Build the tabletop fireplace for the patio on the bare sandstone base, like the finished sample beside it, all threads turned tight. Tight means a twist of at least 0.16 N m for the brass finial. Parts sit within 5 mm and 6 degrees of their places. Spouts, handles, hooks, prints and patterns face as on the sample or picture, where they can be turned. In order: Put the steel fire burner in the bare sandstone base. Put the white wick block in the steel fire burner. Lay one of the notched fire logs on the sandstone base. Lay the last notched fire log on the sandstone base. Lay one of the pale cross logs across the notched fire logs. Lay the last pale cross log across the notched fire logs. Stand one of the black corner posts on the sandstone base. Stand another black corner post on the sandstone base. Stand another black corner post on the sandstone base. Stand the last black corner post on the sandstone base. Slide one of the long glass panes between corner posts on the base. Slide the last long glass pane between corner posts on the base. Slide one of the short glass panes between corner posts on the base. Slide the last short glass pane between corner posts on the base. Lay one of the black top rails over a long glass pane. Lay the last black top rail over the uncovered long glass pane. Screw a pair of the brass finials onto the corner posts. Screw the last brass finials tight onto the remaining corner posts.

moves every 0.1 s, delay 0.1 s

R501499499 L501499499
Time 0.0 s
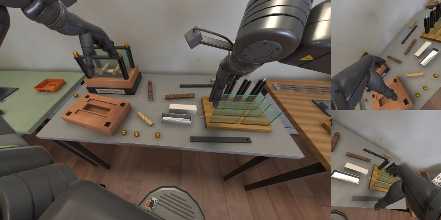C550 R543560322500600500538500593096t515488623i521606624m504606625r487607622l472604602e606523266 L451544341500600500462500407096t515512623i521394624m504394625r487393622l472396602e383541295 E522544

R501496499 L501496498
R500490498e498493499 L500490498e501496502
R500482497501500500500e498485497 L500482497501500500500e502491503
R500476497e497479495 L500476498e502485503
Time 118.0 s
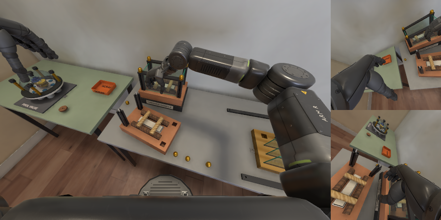C553 R497595357497600502418497558055t515512624i521582626m504582625r488582622l472584609e590552311 L413544326500600500500500400096t515512623i521394624m504394625r487393622l472396602e370548263 E500551

R565500480499506499500e556500470
R565500480499506499500e554500465
R566502480499507500500e552501460
R565504480499507500500e547502457
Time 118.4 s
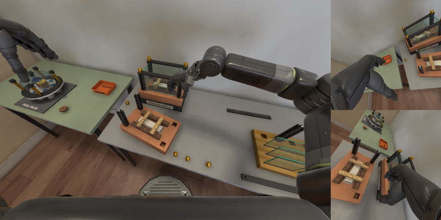C553 R520595350498600501423497564055t515512624i521582626m504582625r488582622l472584609e608552301 L413544326500600500500500400096t515512623i521394624m504394625r487393622l472396602e370548263 E500551

R565503480499506500500e546501451
R564502480500506500500
R565504480499507499500
R565503481499508499500
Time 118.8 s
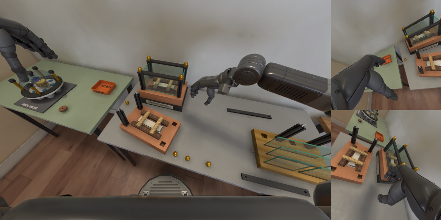C553 R546596342497600501430497571055t515512624i521582626m504582625r488582622l472584609e626552282 L413543326500600500500500400096t515512623i521394624m504394625r487393622l472396602e370548264 E500551

R565503482499508499500
R565503482500509500500
R564503483500509500500
R563504483499510499500
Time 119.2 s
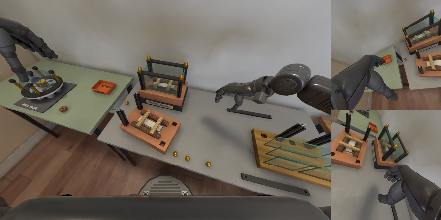C553 R576598334498600501440497580055t515512624i521582626m504582625r488582622l472584609e639552252 L413543326500600500500500400096t515512623i521394624m504394625r487393622l472396602e369548264 E500551

R565504484499511499500
R564503485499512500500
R564503485500513500500
R564504486500514499500
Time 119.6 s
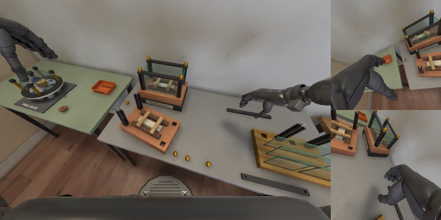C553 R603600327498600501455498589055t515512624i521582626m504582625r488582622l472584609e640549232 L413543326500600500500500400096t515512623i521394624m504394625r487393622l472396602e369548264 E500551

R565505487499516499500
R565505489499519499500e498500475
R564505491499522499500
R564505493500524499500
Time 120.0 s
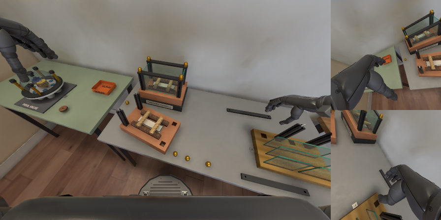C553 R627602323499600501476499597055t515512624i521582626m504582625r488582622l472584609e639549224 L413544326500600500500500400096t515512623i521394624m504394625r487393622l472396602e369548264 E500551

R565507493499526499500
R560507495500526499500
R553508496500523499500
R541510497500518499500
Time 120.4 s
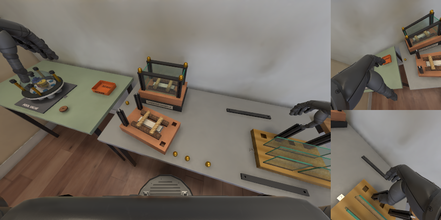C553 R655606320499600501515500599055t515512624i521582626m504582625r488582622l472584609e638548220 L413544326500600500500500400096t515512623i521394624m504394625r487393622l472396602e369548264 E500551

R530512498500513499500
R515508499
hold
hold
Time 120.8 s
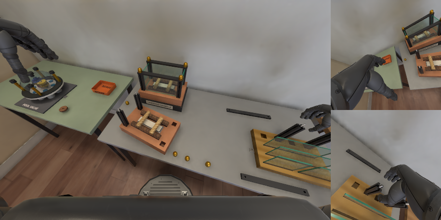C553 R663610319500600501527499596055t515512624i521582626m504582625r488582622l472584609e638548221 L413544326500600500500500400096t515512623i521394624m504394625r487393622l472396602e369548264 E500551

R498499501
hold
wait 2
R497499502
hold
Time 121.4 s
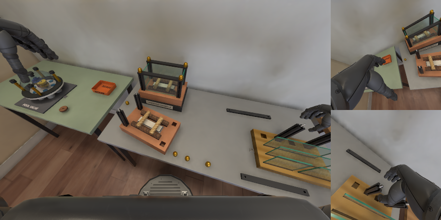C553 R663610319500600501526499596055t515512624i521582626m504582625r488582622l472584609e638548221 L413544326500600500500500400096t515512623i521394624m504394625r487393622l472396602e369548264 E500551

R497500502
hold
hold
hold
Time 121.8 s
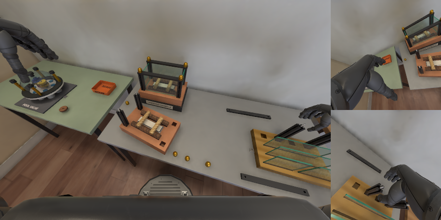C553 R662610319500600501526499596055t515512624i521582626m504582625r488582622l472584609e638548221 L413544326500600500500500400096t515512623i521394624m504394625r487393622l472396602e369548264 E500551

R500507501t500506500i500495500m500495500r500495500l500493500
R501516501
R501524500i500495500m500495500r500495500l500493500
R500525500t500504500i500494500m500495500r500495500l500493500
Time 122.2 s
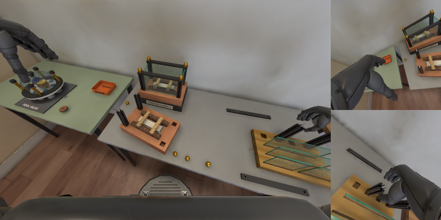C553 R663614319500600501526499596046t515516624i521578626m504578625r488578622l472578609e639548222 L413544326500600500500500400096t515512623i521394624m504394625r487393622l472396602e369548264 E500551

R500522500t500504500i500494500m500495500r500495500l500494500
R499516501i500494500m500495500r500495500l500494500
R499509501t500504500i500494500m500495500r500495500l500495500
Rt500504500i500494500m500495500r500495500l500495500
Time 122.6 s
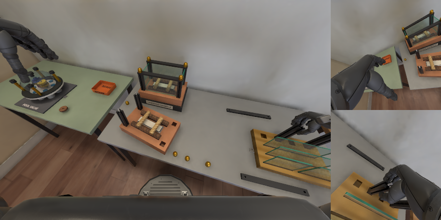C553 R663623319500600501526499596036t515520624i521571626m504572625r488572622l472571609e639548224 L413544326500600500500500400096t515512623i521394624m504394625r487393622l472396602e369548264 E500551

Rt500504500i500494500m500495500r500495500l500495500
Rt500504500i500494500m500495500r500495500l500495500
Rt500504500i500494500m500495500r500495500l500495500
Rt500504500i500494500m500495500r500495500l501495500
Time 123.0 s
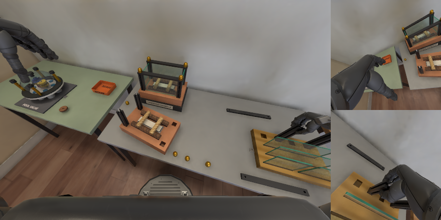C553 R663623319500600501526499596025t515525624i521564626m504566625r488566622l472564609e639548225 L413544326500600500500500400096t515512623i521394624m504394625r487393622l472396602e369548264 E500551

Rt500499500i500499499m500495500r500495500l501495500
Rm500495500r500495500l500496500
Rt500506499i500495499m500499500r500493500l500497500
Rt501516497i500490498m500499499
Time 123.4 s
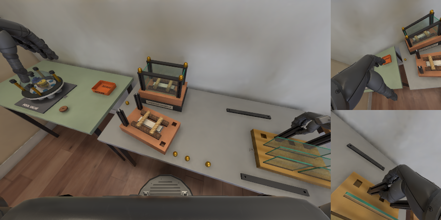C553 R663623319500600501526499596023t515523625i521562625m504561626r488559622l472558609e639548225 L413544326500600500500500400096t515512623i521394624m504394625r487393622l472396602e369548264 E500551

Rt502524493i500487496m501497497
Rt503526492i499485495m501494497
Ri499484494m501493497r500499500l500499500
Ri499483494m500492497r500499500
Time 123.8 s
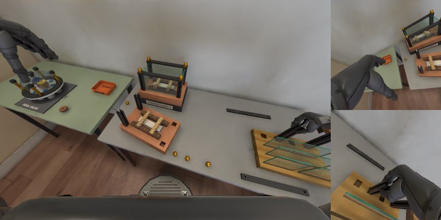C553 R663623319500600501526499596020t515527624i521562626m504563625r488555622l473558609e639548225 L413544326500600500500500400096t515512623i521394624m504394625r487393622l472396602e369548264 E500551

hold
R499491500e500503497
R499476501e499502493
R490465505499501500500e499500494
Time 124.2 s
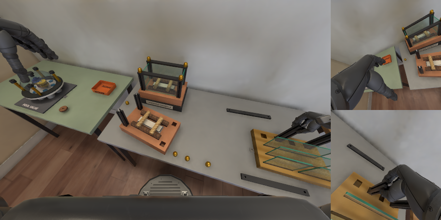C553 R663619319500600501526499596020t515527624i521562626m504562625r488555622l472557609e639548223 L413544326500600500500500400096t515512623i521394624m504394625r487393622l472396602e369548264 E500551

R473466511497503499500e500499501
R455476515497504499500
R441487516497504499500
R434495514497503499500
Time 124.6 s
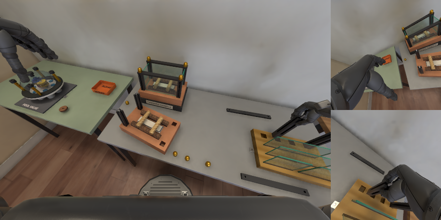C553 R650609323501600498530502595020t515527624i521562626m504562625r488555622l472557609e639548224 L413544326500600500500500400096t515512623i521394624m504394625r487393622l472396602e369548264 E500551

R432500511498503499500
R432503510498503500500
R432503509498503500500
R433502509498503500500
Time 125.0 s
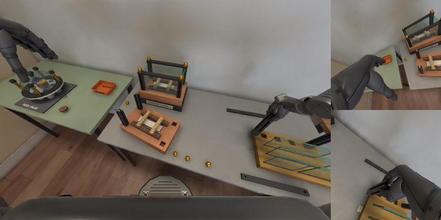C553 R623610328502600494534505594020t515527624i521562626m504562625r488555622l472557609e640549232 L413544326500600500500500400096t515512623i521394624m504394625r487393622l472396602e369548264 E500551

R432501510498503500500
R433500511498503500500e493510556
R433498511498502500500
R434495512499502499500
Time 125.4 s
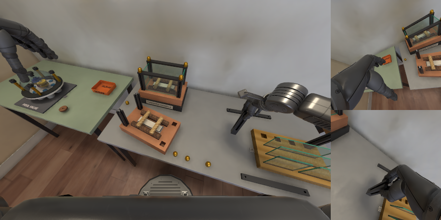C553 R592610332503600492539507592020t515527624i521562626m504562625r488555622l472557609e637554257 L413544326500600500500500400096t515512623i521394624m504394625r487393622l472396602e369548264 E500551

R433495511498502499500
R434493511498502500500e466507566
R434490512498502500500t503523493i499482494m500494498e458502565
R435489512498502499500e453500561
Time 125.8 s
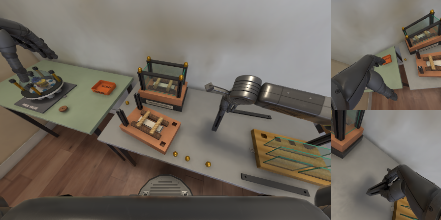C553 R564608337503599489542509591020t515527624i521562626m504562625r488555622l472557609e624557284 L413544326500600500500500400096t515512623i521394624m504394625r487393622l472396602e369548264 E500551

R435488512499502499500e447500556
R435489512499502500500e443490550
R435490512499502500500e439480544
R437493511498502499500e438475537
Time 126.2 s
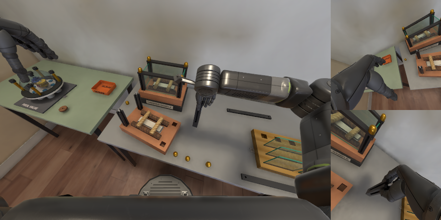C553 R541604341504599487544510589020t515527624i521561626m504562626r488555622l472557609e607556301 L413544326500600500500500400096t515512623i521394624m504394625r487393622l472396602e370548263 E500551

R442498510499502499500e439475529
R454506508499502500500e451487519 Le499500500
R466512505e463502512
R480511503500501501500e478507506 Le500497496
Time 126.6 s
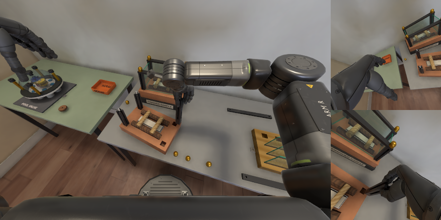C553 R519605345505599485547511588020t515527624i521561626m504562626r488555622l472557609e584547314 L413543326500600500500500400096t515512623i521394624m504394625r487393622l472396602e370548264 E500551

R493508500e488504503
Re498499500
Le500501499
hold
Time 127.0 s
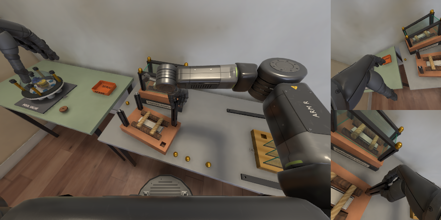C553 R515609346504599485548511587020t515527624i521561626m503562626r488555622l472557609e578550315 L413545326500600500500500400096t515512623i521394624m504394625r487393622l472396602e370548263 E500551

hold
R501497499500500500500
R501499499
hold
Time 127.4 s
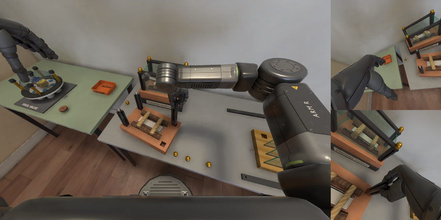C553 R515608346505599485548511587020t515527624i521561626m503562626r488555622l472557609e578550315 L413544326500600500500500400096t515512623i521394624m504394625r487393622l472396602e370548263 E500551

R503500498501500499500
R503501498
R502502498
R501503499
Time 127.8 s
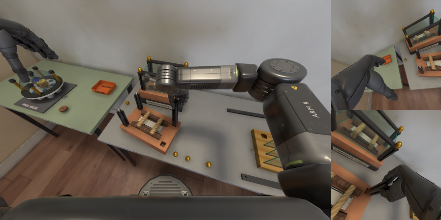C553 R515609346506599486548510587020t515527624i521561626m503562626r488555622l472557609e578550315 L413544326500600500500500400096t515512623i521394624m504394625r487393622l472396602e370548263 E500551

R501503499
R501502501t504523493i499481493m501494498
R500500502
R500499502
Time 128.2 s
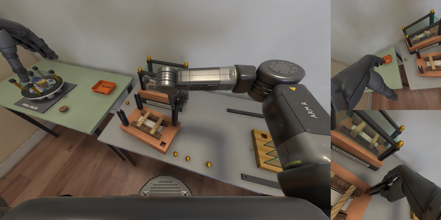C553 R515610346506599486548510587020t515527624i522561626m504562626r488555622l472557609e578551315 L413544326500600500500500400096t515512623i521394624m504394625r487393622l472396602e370548263 E500551

R500499500502499500500
R502499496504500500500
R504500491507500502500e507497498
R505501488508500503500 Le500500500
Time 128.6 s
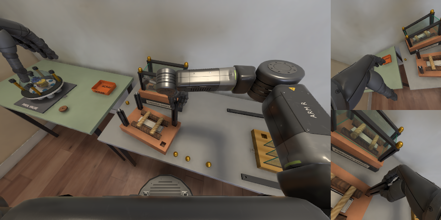C553 R516611346505599491547506588020t516527624i522561626m504562626r488555622l472557609e579551315 L413544326500600500500500400096t515512623i521394624m504394625r487393622l472396602e370548263 E500551

R504501487508500502500
R504504488506500502500
R503504490505500502500
R503507492504500501500
